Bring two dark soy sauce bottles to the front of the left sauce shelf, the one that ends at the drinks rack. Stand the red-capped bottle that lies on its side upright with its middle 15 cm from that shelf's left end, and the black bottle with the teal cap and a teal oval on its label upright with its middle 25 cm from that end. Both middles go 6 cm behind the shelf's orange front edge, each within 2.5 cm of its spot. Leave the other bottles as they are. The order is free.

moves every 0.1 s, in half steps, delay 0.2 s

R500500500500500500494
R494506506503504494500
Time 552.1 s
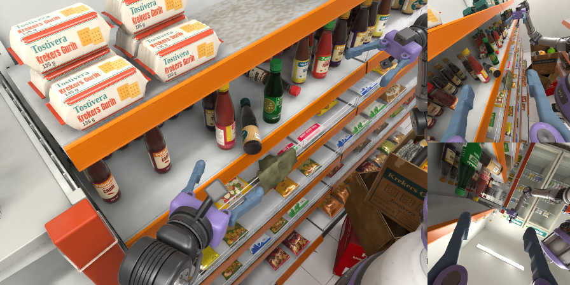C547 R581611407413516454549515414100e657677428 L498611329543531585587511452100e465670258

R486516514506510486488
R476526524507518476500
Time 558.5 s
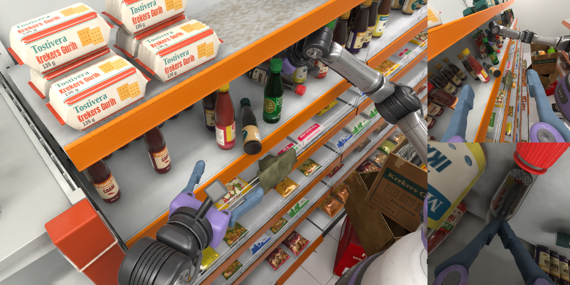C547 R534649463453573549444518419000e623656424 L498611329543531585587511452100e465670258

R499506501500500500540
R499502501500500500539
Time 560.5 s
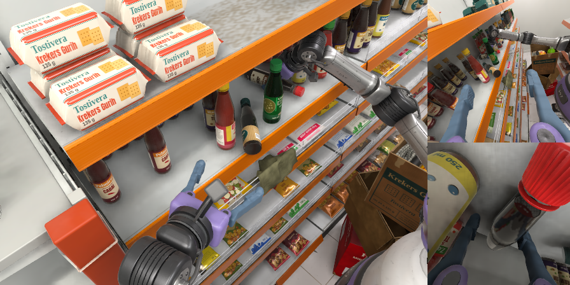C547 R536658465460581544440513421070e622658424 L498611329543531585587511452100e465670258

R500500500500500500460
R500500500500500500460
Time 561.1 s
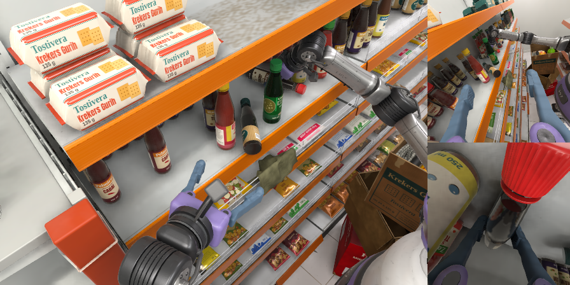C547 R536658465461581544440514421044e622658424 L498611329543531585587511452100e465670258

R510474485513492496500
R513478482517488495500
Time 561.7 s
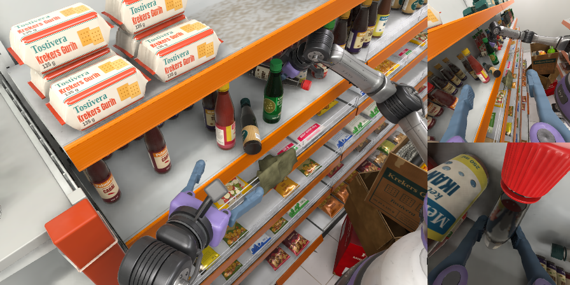C547 R538652461460577550447525419043e626656425 L498611329543531585587511452100e465670258

hold
hold
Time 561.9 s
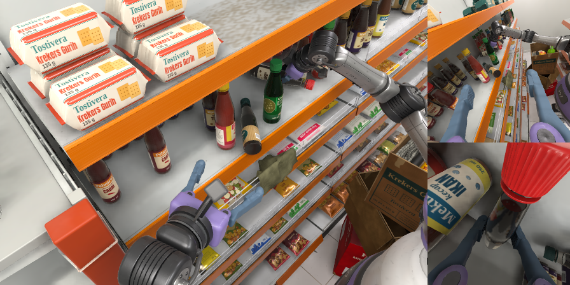C547 R540651460459575552452531418043e628656425 L498611329543531585587511452100e465670258

R500498497
R509494489506492494500
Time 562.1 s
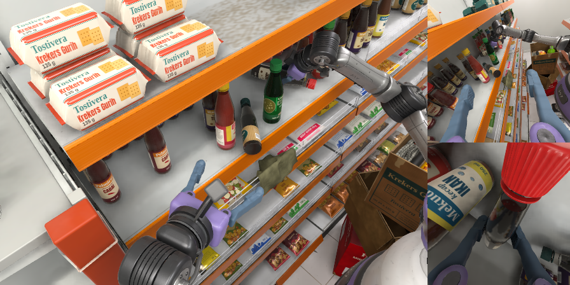C547 R541651459460575553453533418043e628656425 L498611329543531585587511452100e465670258

R520488481513482487500
R529484472520474483500
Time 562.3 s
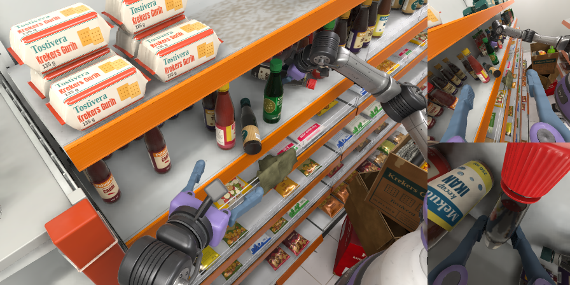C547 R541651459460575553454533418043e628656425 L498611329543531585587511452100e465670258

R536484465524468479500
R542482460526464475500
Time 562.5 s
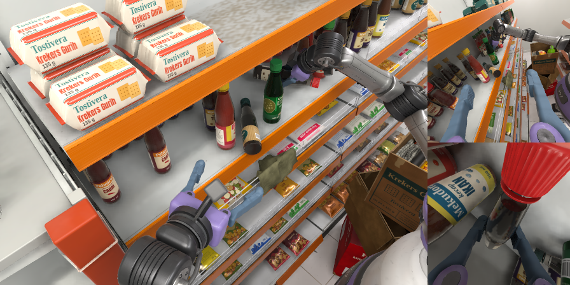C547 R543650456459574554463541416043e630655426 L498611329543531585587511452100e465670258

R543480458526462472500
R542480457526460472500
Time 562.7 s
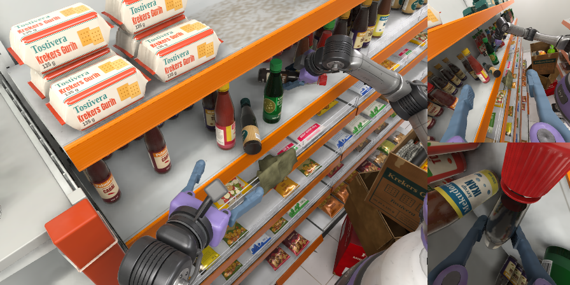C547 R547648452458572556478552417043e635655426 L498611329543531585587511452100e465670258

R540480455526460472500
R536480454525460474500
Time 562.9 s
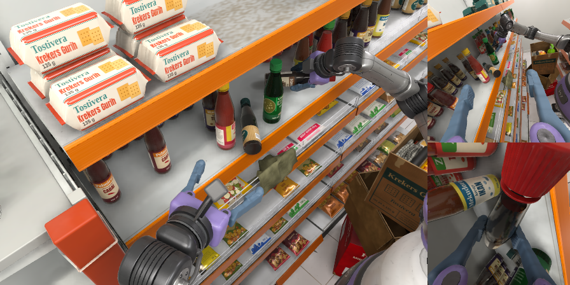C547 R552646448458570557496561421043e639654426 L498611329543531585587511452100e465670258

R532480452523458472500
R525480451523456472500
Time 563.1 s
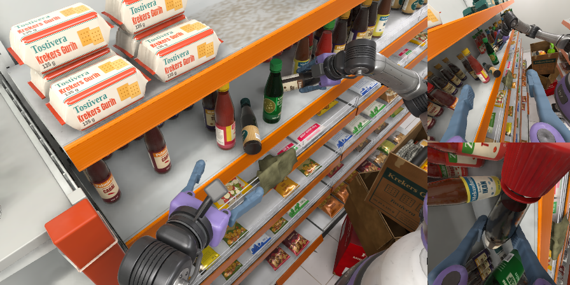C547 R556644443456569557515569429043e643653426 L498611329543531585587511452100e465670258

R516480448523456475500
R505482442520454478500
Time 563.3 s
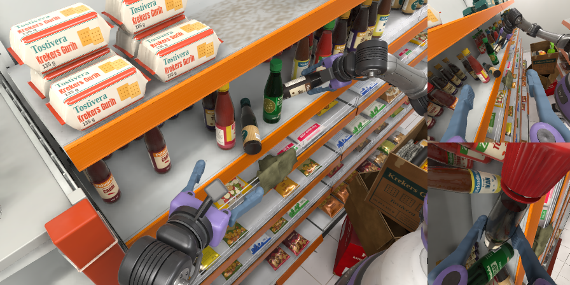C547 R560642438454569556533572439043e646652426 L498611329543531585587511452100e465670258

R493482440519452479500
R477480439520452483500
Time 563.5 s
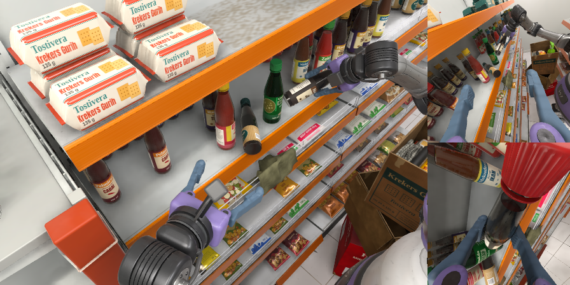C547 R561640432451568554549573453043e648650426 L498611329543531585587511452100e465670258

R464480434520450486500
R450480431519450488500
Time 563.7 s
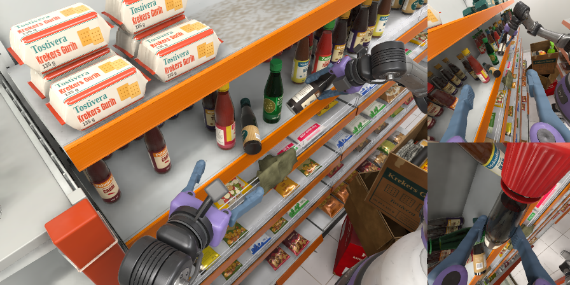C547 R560638425446569549562571468043e648649425 L498611329543531585587511452100e465670258

R439482431519450490500
R431482431519448493500
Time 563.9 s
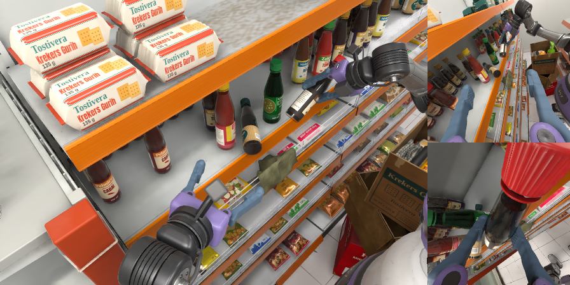C547 R555636418441568544570570486043e645647425 L498611329543531585587511452100e465670258

R423482429519448493500
R416482428520448492500
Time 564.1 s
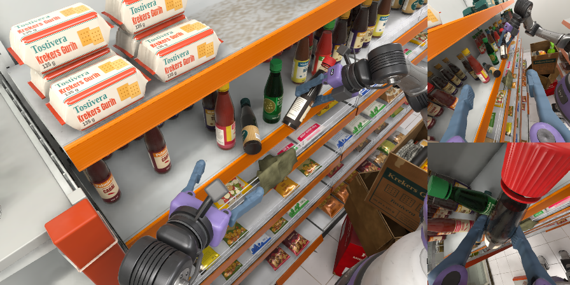C547 R548635410436567537574567505043e640646424 L498611329543531585587511452100e465670258

R411484428521450493500
R405486430523450495500
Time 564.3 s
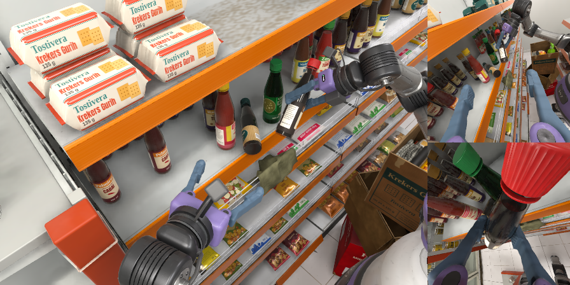C547 R539633402432567528573564525043e633644423 L498611329543531585587511452100e465670258

R404488432524452496500
R401490435526454498500
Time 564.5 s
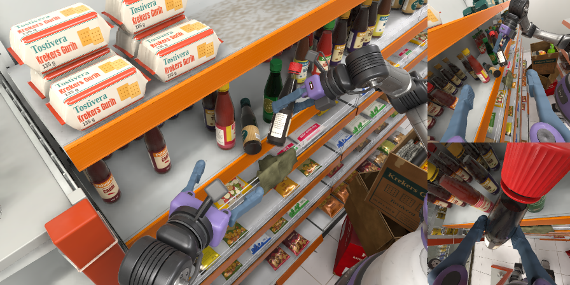C547 R529631395429567520568559543043e624642420 L498611329543531585587511452100e465670258

R398492437530456499500
R395494440531458501500
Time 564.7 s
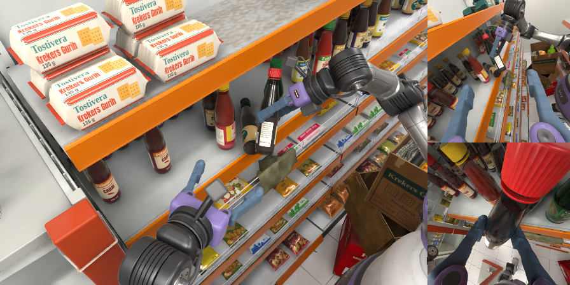C547 R519630387427567513560553560043e615640416 L498611329543531585587511452100e465670258

R395498443530460502500
R395500446531462503500
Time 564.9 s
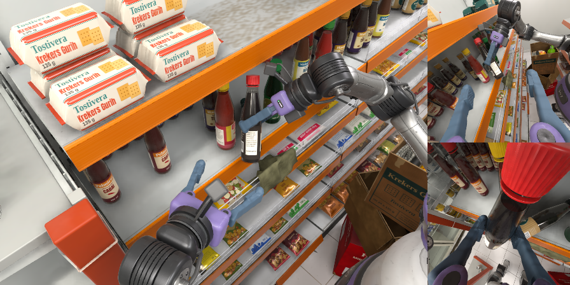C547 R507630380426567509549544575043e607639411 L498611329543531585587511452100e465670258

R393500450531462506500
R393502453531464509500
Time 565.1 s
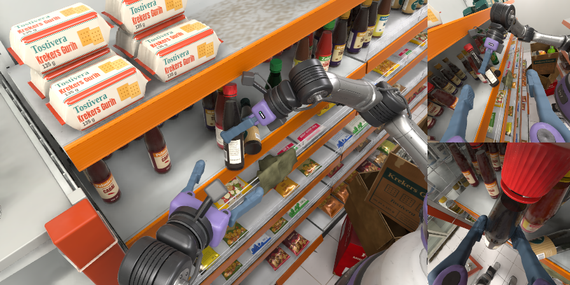C547 R495630374425566504536535586043e598638404 L498611329543531585587511452100e465670258

R396506456531468509500
R405510462530474510500
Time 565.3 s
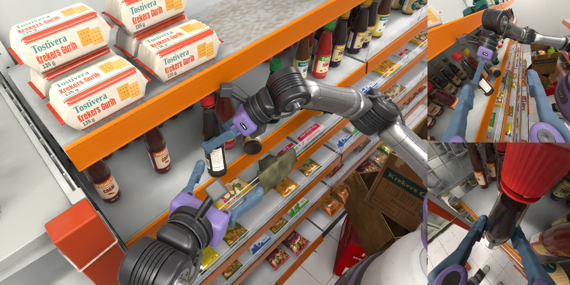C547 R483630368423564501522525594043e590637396 L498611329543531585587511452100e465670258

R414514466525478512500
R431518475520484509500
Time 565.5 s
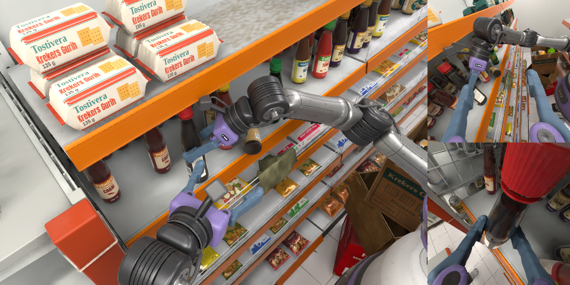C547 R472631363422562499510515598043e583637387 L498611329543531585587511452100e465670258

R447522482514492506500e474504442
R465522492508496503500e489492460
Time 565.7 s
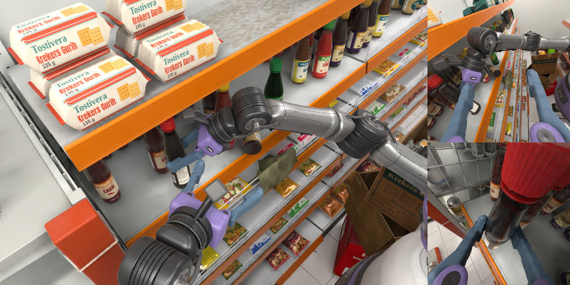C547 R463633359419559498502506600043e578638379 L498611329543531585587511452100e465670258

R482520498e500484480
R493518504e506490500
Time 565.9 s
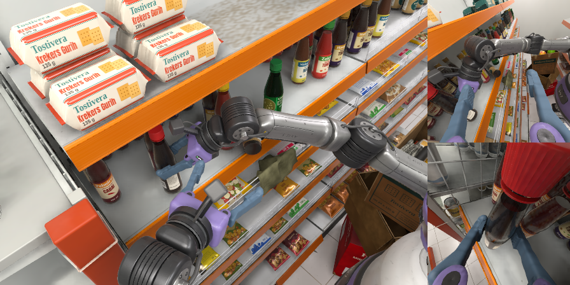C547 R458636357419558498499501600043e574639372 L498612329543531585587511452100e465670258

R499516504
R500510503
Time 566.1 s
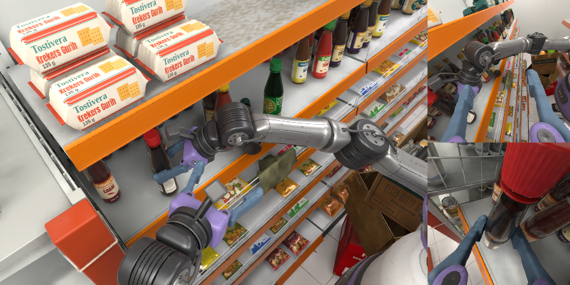C547 R456638357419558499499500600043e574638369 L498612329543531585587511452100e465670258

R501508501
hold
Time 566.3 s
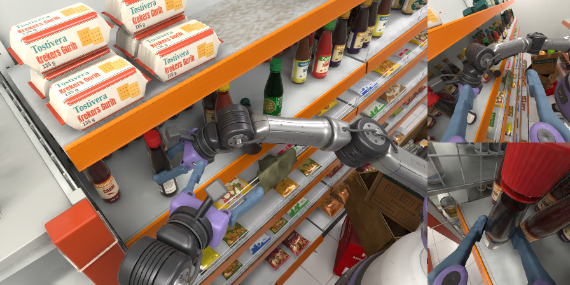C547 R456639358418557499499501600043e575637370 L498611329543531585587511452100e465670258

hold
R500510500500500497529
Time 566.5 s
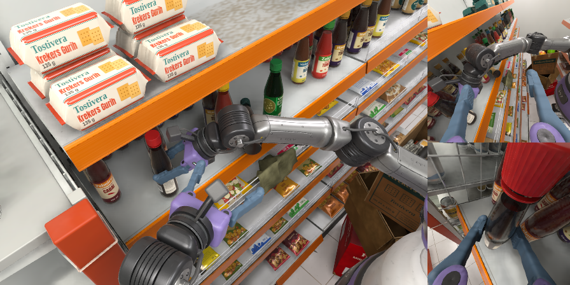C547 R456639358418557499499501600043e575637371 L498611329543531585587511452100e465670258

hold
hold
hold
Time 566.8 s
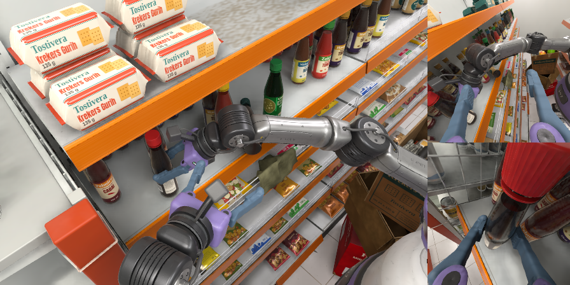C547 R456639358418557498499501600043e575637371 L498611329543531585587511452100e465670258

hold
hold
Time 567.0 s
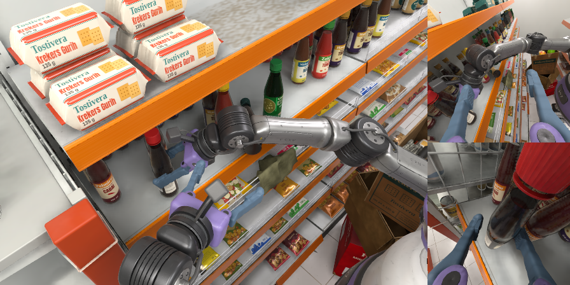C547 R456640358418558498499501600072e575638371 L498611329543531585587511452100e465670258

R503498500
R514490503
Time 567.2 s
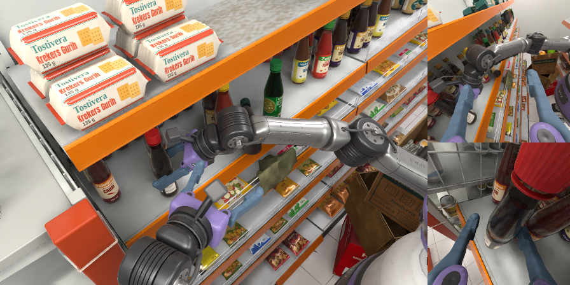C547 R456640358418558498499501600073e575638371 L498611329543531585587511452100e465670258

R530482505501500499500
R552486511501502496500
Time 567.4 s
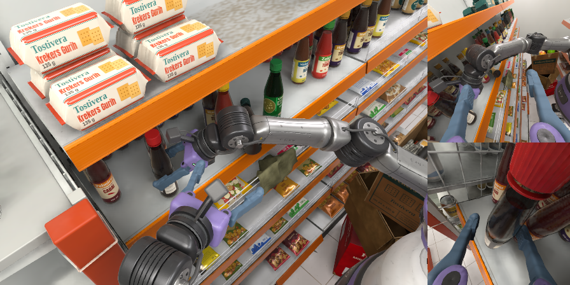C547 R456640357418558498499501600073e575638371 L498611329543531585587511452100e465670258

R569492517502504493500
R583494528500504492500
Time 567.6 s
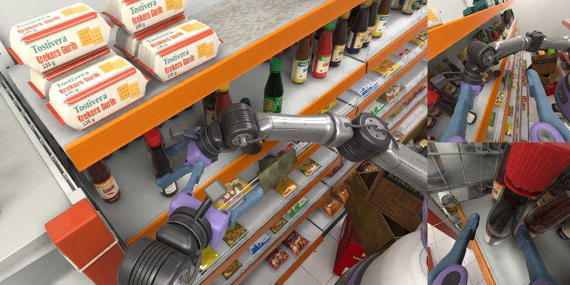C547 R459638358419558499499501600073e577636375 L498611329543531585587511452100e465670258

R591494534500506492500
R597492540500506492500
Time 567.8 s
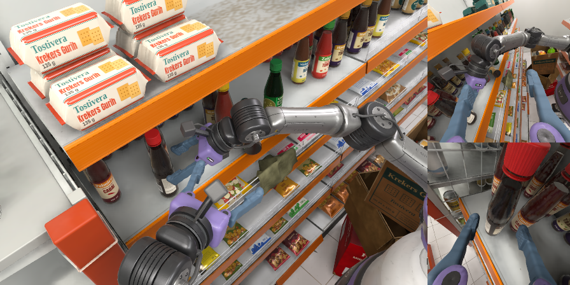C547 R467637360420560501501500600073e583633382 L498611329543531585587511452100e465670258

R598494541499506493500 L503500503499500501495
R598496541499508496500 L507506516493496504500
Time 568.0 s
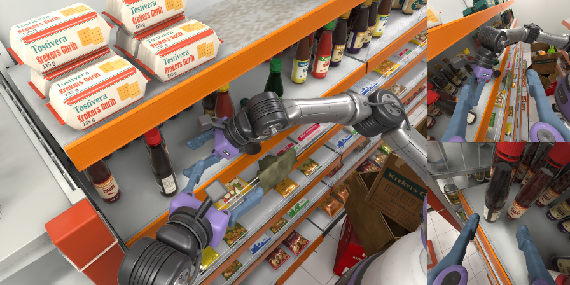C547 R476637363422562502503500600073e590630390 L498611329543531585587511452100e465670258

R597494543499510496500 L512514530486492508490
R595494544499510496500 L520520544480488514500
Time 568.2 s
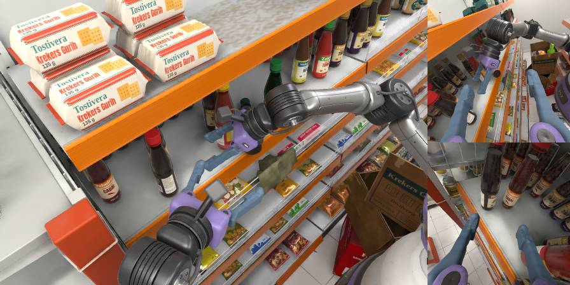C547 R487636368423564504505500600073e598628397 L498611329543531585587511452100e465670258

R597496546499510496500 L524524557476484515495
R595496547500510497500e586496537 L528530570476482515500
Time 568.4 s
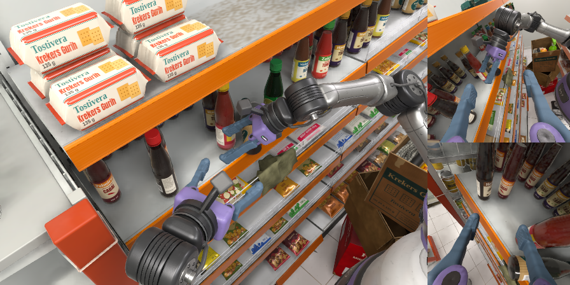C547 R498635372424564507509500600073e607627403 L499613332540537584588511454090e465668260

R595494547500510497528e586498531 L530532580477480517496
R595496547500512497500e586504528 L532534585478476518500
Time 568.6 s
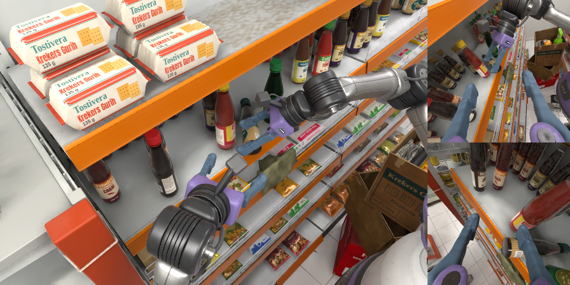C547 R508635377425565510513500599073e616627408 L502616338532546582590512458085e466663264

R594496546499512499500e584510524 L534534590483474517495
R594496546499512499500 L535536594487476515500
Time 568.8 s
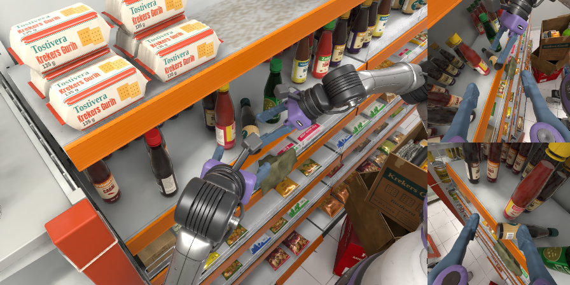C547 R519634382425565513516500599073e626627412 L505619347523555580592514463081e467657271

R594496546499512499500 L534536595488478514495
R594496546501512499500 L531538595491478511500
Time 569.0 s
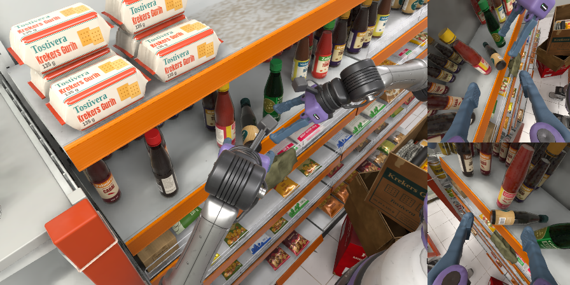C547 R529634387426565516521500598100e635628414 L509623357512562577594518471076e470652278

R593498547501514499500 L529538594493478510500
R591498545500514500500e582522501 L525542592491482508500
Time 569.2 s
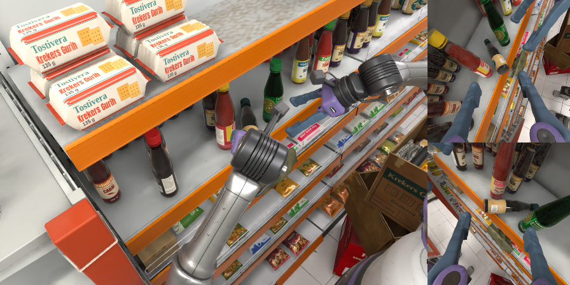C547 R540633392427565519525501597100e645630416 L513627368502566575595522478071e473648286

R588498543500514500500 L521542591490484504500
R579496538500512500500 L513542582490486501500
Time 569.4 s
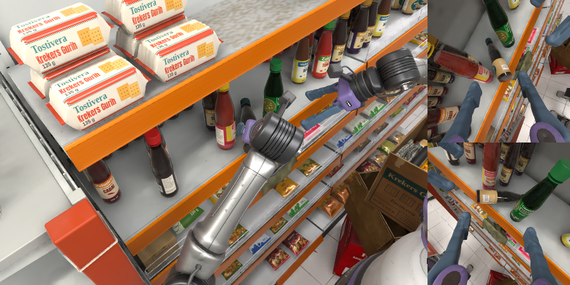C547 R550633398428565523530500595100e654633418 L516631378493569572596525486071e478645294

R566498534500510500500 L506540569489488500500
R552498525500508500500 L498534552489490497500
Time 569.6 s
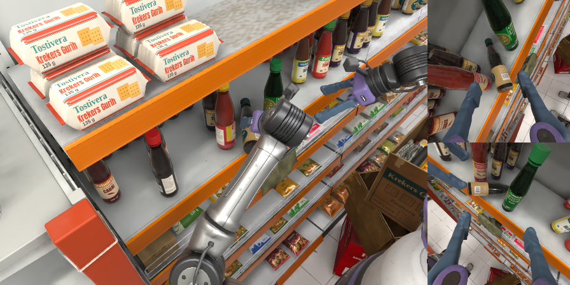C547 R560633402429565527535500594100e663636417 L518636388487572569596527490071e483644301

R541498519500506500500 L494526539492492497500
R521498510500504500500 L495516521
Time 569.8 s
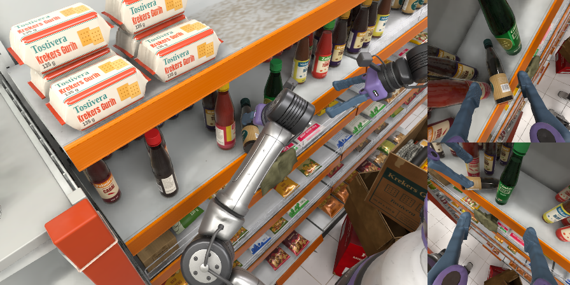C547 R567633406429564530539500592100e669639417 L519640396484575565596527494071e487643307

R506500503 L498506507499498499500
L499500499
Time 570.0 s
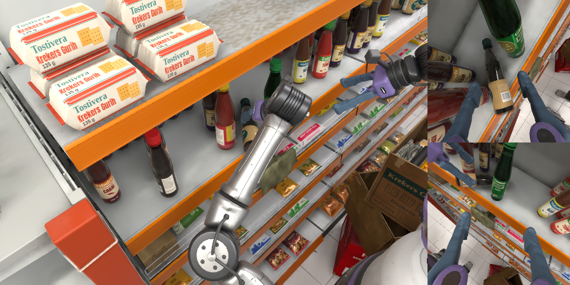C547 R572632408430564531541501591100e673641417 L519643400482577561597525496071e490643311

hold
hold
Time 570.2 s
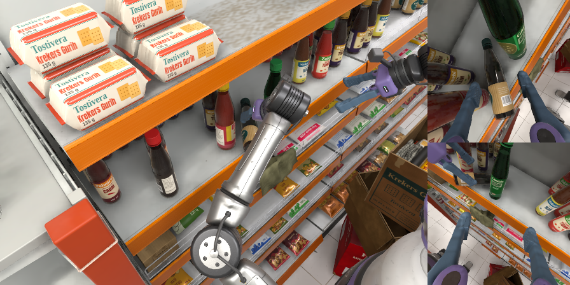C547 R573632409430564532542501591100e673641417 L519644401482578560597525497071e490644311

hold
L497508517499494499496
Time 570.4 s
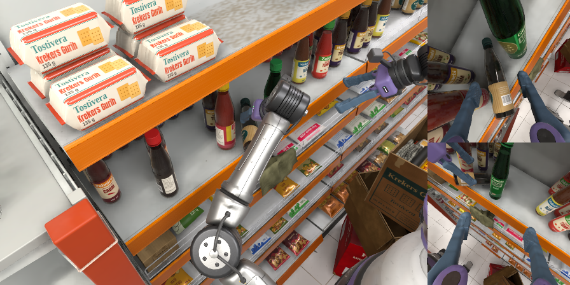C547 R573632409430564532542500591100e673641417 L519644401482578560597525497071e490643311

L491518531496488499500
L485528531490486496500
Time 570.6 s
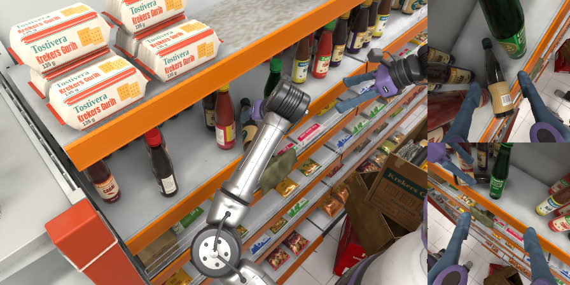C547 R573632409430564532542500591100e673641417 L518644401482578560597525497071e490643311

L478536521486488491500
L476538512487492490500
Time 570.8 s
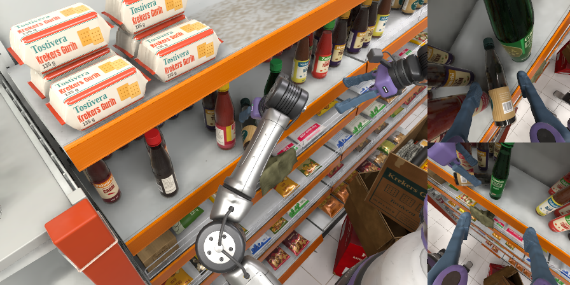C547 R573632409430564532542500591100e673641417 L517647405480579557597524502067e492643314

L480538508492496491500
L489530508496498496500
